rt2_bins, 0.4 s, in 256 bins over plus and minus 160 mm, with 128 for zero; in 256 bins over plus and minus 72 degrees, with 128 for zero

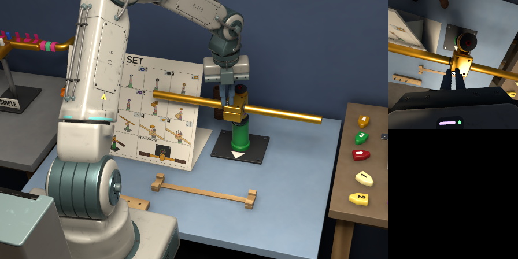R 577 -120 1004, 0 0 -100, 32 -95 0, 9. Base. Camera -553 -461 1860, 73 28 -63, 31 -95 -6

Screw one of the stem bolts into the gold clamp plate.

0 128 128 128 129 128 62 255 128 128 128
